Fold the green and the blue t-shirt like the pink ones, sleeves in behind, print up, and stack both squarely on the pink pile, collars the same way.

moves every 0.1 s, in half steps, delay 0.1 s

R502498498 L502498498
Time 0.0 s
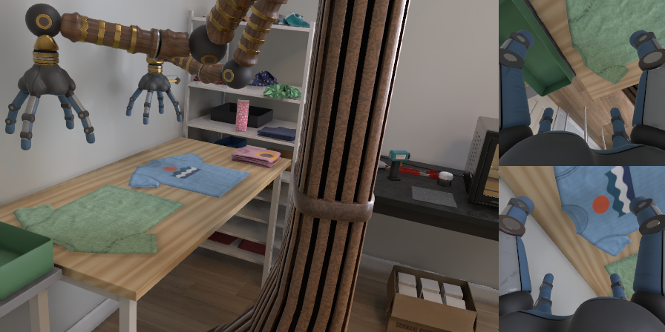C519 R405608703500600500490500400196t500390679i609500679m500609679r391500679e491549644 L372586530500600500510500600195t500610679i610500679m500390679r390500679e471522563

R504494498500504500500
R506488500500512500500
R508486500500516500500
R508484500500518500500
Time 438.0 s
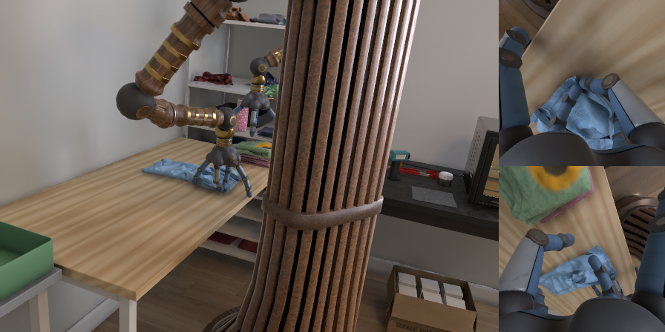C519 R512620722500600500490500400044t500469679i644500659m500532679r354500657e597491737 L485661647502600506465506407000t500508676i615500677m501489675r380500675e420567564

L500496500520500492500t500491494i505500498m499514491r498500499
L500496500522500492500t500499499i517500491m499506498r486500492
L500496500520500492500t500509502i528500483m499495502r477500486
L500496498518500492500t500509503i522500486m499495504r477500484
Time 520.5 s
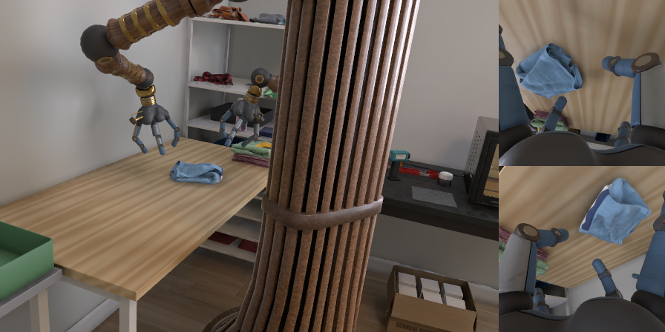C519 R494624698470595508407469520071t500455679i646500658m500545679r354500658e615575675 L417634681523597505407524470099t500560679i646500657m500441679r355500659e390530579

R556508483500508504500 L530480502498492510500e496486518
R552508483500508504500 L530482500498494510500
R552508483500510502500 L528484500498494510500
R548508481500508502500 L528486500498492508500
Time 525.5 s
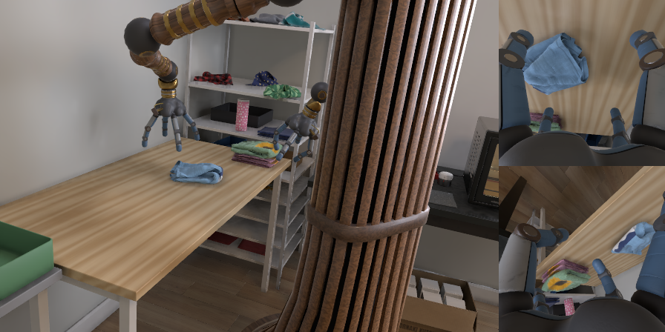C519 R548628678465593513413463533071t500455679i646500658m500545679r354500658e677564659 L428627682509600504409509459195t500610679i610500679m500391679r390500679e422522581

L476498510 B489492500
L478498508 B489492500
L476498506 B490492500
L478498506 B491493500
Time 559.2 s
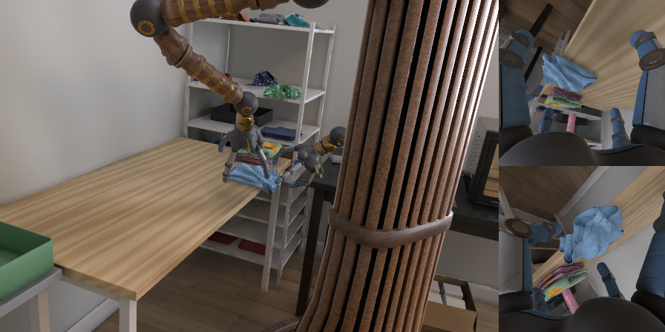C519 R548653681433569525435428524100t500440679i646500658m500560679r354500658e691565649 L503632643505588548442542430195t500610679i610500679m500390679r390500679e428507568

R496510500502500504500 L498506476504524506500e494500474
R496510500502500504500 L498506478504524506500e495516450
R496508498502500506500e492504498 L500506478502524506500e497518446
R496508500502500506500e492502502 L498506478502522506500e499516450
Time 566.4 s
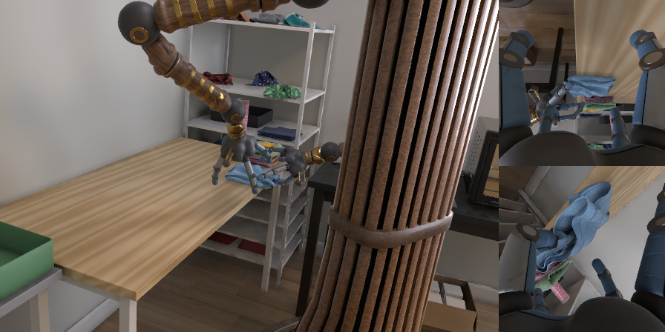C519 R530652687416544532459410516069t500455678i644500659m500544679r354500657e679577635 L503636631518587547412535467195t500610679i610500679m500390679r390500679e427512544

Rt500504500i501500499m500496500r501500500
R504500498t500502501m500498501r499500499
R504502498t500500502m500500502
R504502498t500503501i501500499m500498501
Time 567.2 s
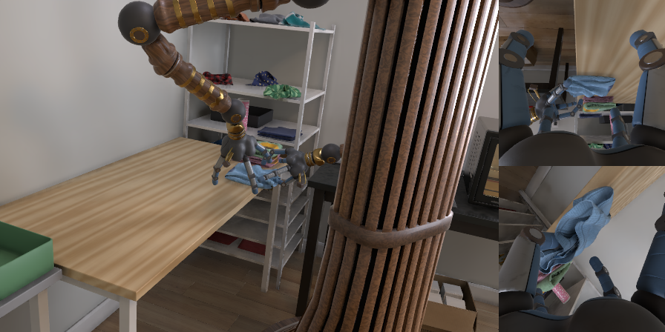C519 R531653687416544532459410516052t500464679i646500657m500535679r354500657e679577634 L503636631518587547412535467195t500610679i610500679m500390679r390500679e427512544

R504502498t500505500m500496500
R504504498t500505500m500496500
Rt500505500m500496500
R504502498t500505500m500496500
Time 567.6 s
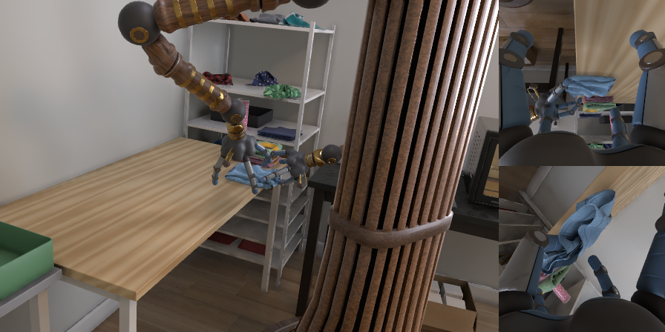C519 R531654687416544532459410516043t500469679i646500657m500531679r354500658e679577634 L503636631518587547412535467195t500610679i610500679m500390679r390500679e427512544

R504502498t500505500m500495500
R504504498t500505500m500495500
R502504498t500505500m500495500
R502502498t500505500m500495500
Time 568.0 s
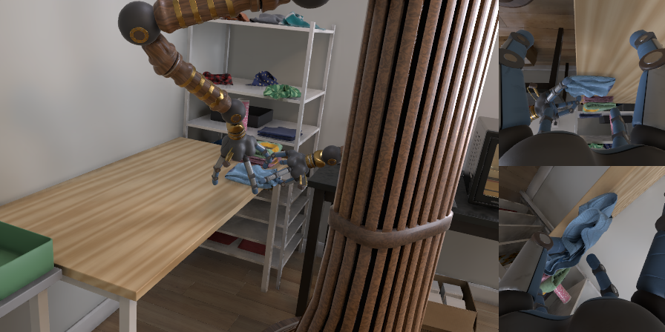C519 R532655687416544532459410516031t500475679i646500657m500526679r354500658e679577633 L503636631518587547412535467195t500610679i610500679m500390679r390500679e427512544

R504502498t500504500m500495500
R504502498t500505498i499500501m500494497r501500501
R504502498t500512494i494500505m500484492r506500505
R504504498t500505500i501500500m500496500r499500500
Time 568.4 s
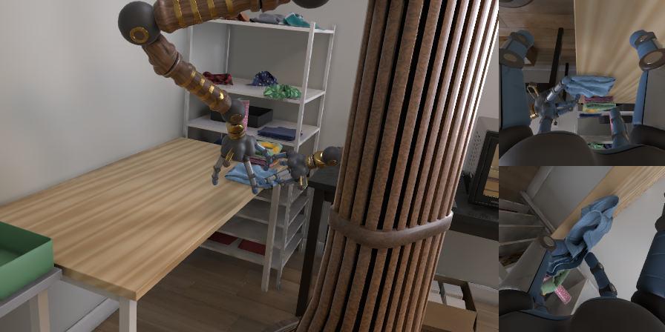C519 R532656686416544532459410516019t500481678i646500658m500519678r354500658e679578633 L503636631518587547412535467195t500610679i610500679m500390679r390500679e427512544

R504504498i501500499m500500503r499500499
R504504498m500503504
Rt500503498i501500500m500496498r499500500
Rt500512493i494500505m500483490r506500505
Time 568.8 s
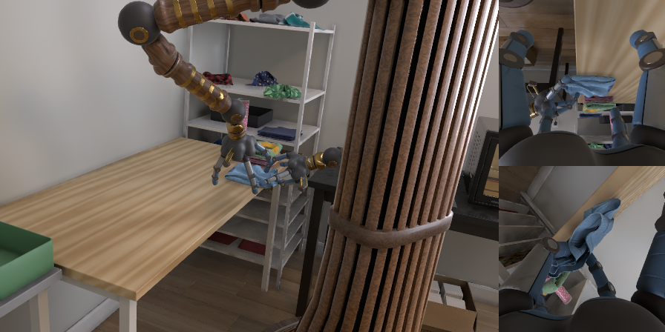C519 R533657686416544532459410516013t500485679i645500658m500517679r355500658e679578632 L503636631518587547412535467195t500610679i610500679m500390679r390500679e427512544

Rt500518489i493500506m500474483r507500506
Rt500519488i490500509m500474481r510500509
Ri493500505m500474481r507500505
Ri495500503m500473481r505500504
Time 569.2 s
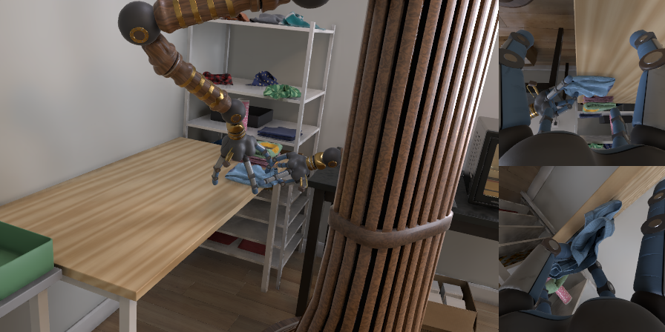C519 R533657686416544532459410516002t500490676i635500667m500512676r365500667e679578632 L503636631518587547412535467195t500610679i610500679m500390679r390500679e427512544

Ri494500504r506500504
Ri492500505r507500504
Ri492500505r505500503
Rr504500502
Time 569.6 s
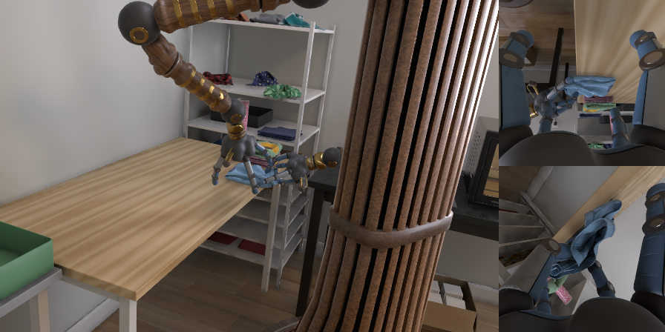C519 R533657686416544532459410516002t500490676i627500672m500512676r373500672e679578632 L503636631518587547412535467195t500610679i610500679m500390679r390500679e427512544

Ri496500502r505500503
R502498498
R500490500500500498500i498500501r505500502
R498484500498500496500i497500501
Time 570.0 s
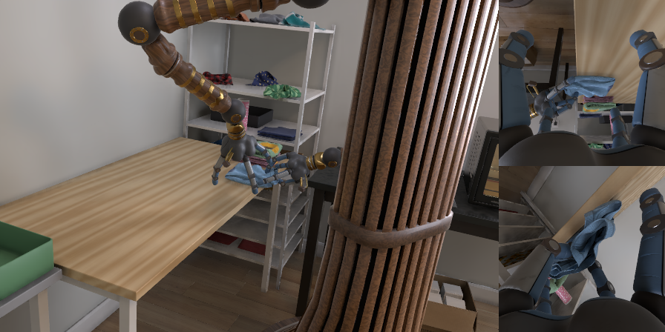C519 R533657686416544532458410516002t500490676i622500675m500512676r378500675e679578632 L503636631518587547412535468195t500610679i610500679m500390679r390500679e427512544

R498478500496500494500r502500501
R496476500496500492500i497500501r504500502
R496474504498500492500i497500501r505500502
R494472502498500490500i496500501r503500501
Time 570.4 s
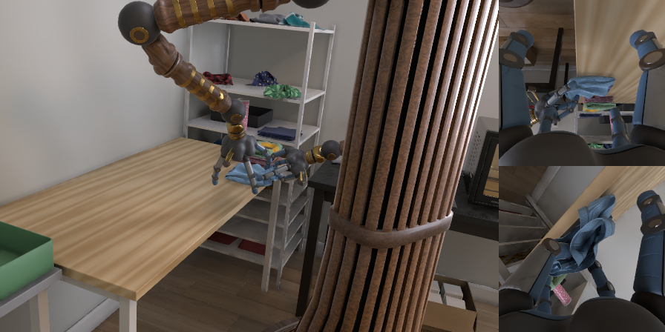C519 R532652687419550531454413518002t500490676i619500676m500512676r381500676e681575638 L503636631518587547412535467195t500610679i610500679m500390679r390500679e427512544

R494472502496500490500i497500501r502500500
R492470502496500490500
R492472504496500490500
R490474502496500492500
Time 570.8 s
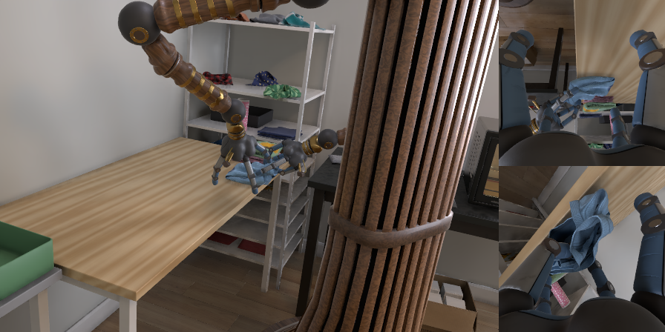C519 R530646687423557529447418520002t500490676i615500677m500512676r385500677e681572647 L503636631518587547412535467195t500610679i610500679m500390679r390500679e427512544

R490474504498500492500
R490476502498498492500
R492478502496500492500
R494482502498500494500
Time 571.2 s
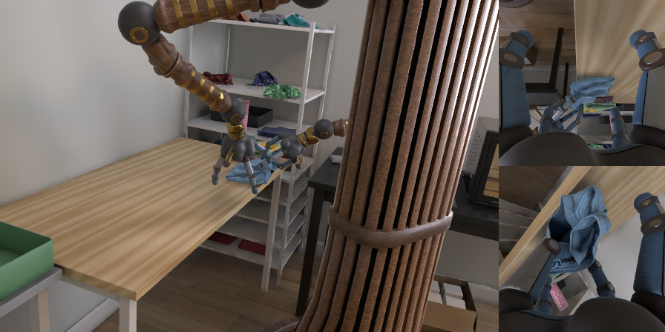C519 R528641688427562527442422522002t500490676i615500677m500512676r385500677e679569655 L503636631518587547412535467195t500610679i610500679m500390679r390500679e427512544

R498490502
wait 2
R502498498
hold
L502500500
hold
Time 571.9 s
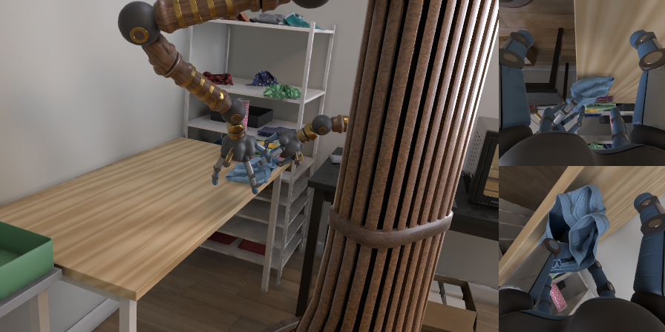C519 R527640688428564527440423522002t500490676i615500677m500512676r385500677e678568658 L503636631518587547412535467195t500610679i610500679m500390679r390500679e427512544

R500496500498500498500
R496490502498500496500
R492484502498500494500e486492528
R492482502498500494500e482490530
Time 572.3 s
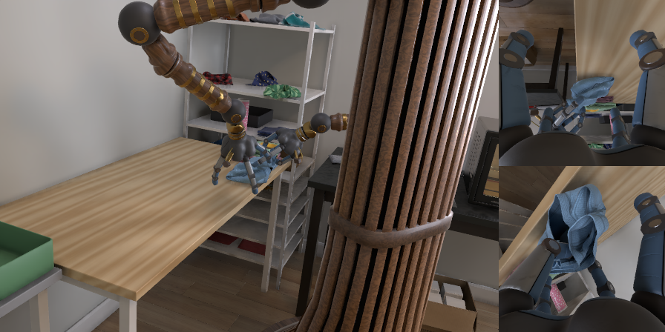C519 R526639689429565527439424523002t500490676i615500677m500512676r385500677e677568660 L503636631518587547412535467195t500610679i610500679m500390679r390500679e427512544

R490480504498500492500
R490478504496500492500
R490476504496500492500
R488476504498500492500
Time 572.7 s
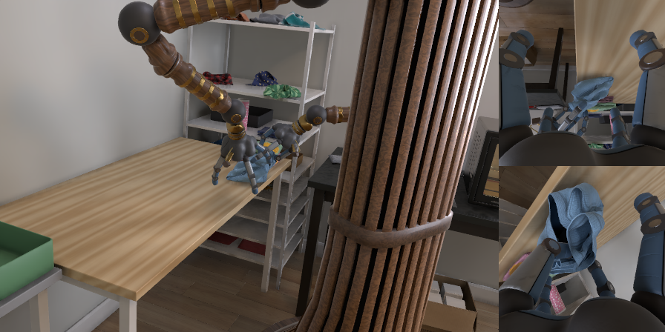C519 R524634690433570525434429525002t500490676i615500677m500511676r385500677e673566666 L503636631518587547412535468195t500610679i610500679m500390679r390500679e427512544

R486476504498500492500
R486474504496500490500
R486474504496500490500
R484474506496500490500
